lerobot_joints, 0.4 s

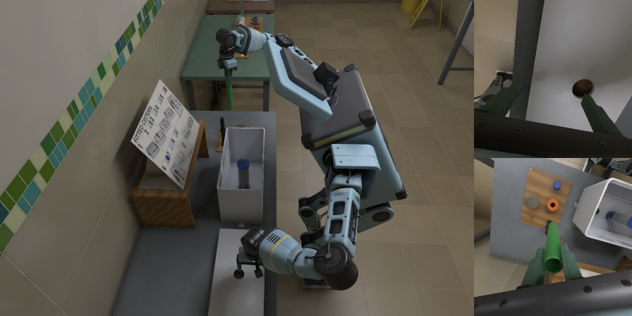R joints 144 54 -90 88 104 -110 8, 518 -354 426, 0 0 -100, -49 87 0, 25. L joints 119 82 -119 120 -106 64 -50, 369 420 72, 1 -1 -100, 100 -1 1, 98. Torso joints 371. Base. Camera 338 1028 1264, 8 -71 -70, -100 -8 -4
{"right_j1.pos": 143.7, "right_j2.pos": 54.0, "right_j3.pos": -89.9, "right_j4.pos": 88.5, "right_j5.pos": 104.0, "right_j6.pos": -109.6, "right_j7.pos": 7.9, "right_grip.pos": 23, "left_j1.pos": 119.3, "left_j2.pos": 82.5, "left_j3.pos": -119.0, "left_j4.pos": 119.6, "left_j5.pos": -105.6, "left_j6.pos": 64.1, "left_j7.pos": -49.8, "left_grip.pos": 89, "t1.pos": 370.8, "forward.pos": 0.0, "left.pos": 0.0, "turn_left.pos": 0.0}

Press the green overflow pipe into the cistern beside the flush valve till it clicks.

{"right_j1.pos": 144.4, "right_j2.pos": 48.4, "right_j3.pos": -87.5, "right_j4.pos": 99.7, "right_j5.pos": 110.5, "right_j6.pos": -107.2, "right_j7.pos": 8.4, "right_grip.pos": 0, "left_j1.pos": 119.2, "left_j2.pos": 82.4, "left_j3.pos": -119.1, "left_j4.pos": 119.5, "left_j5.pos": -105.6, "left_j6.pos": 64.0, "left_j7.pos": -49.8, "left_grip.pos": 89, "t1.pos": 371.1, "forward.pos": 0.0, "left.pos": 0.0, "turn_left.pos": 0.0}
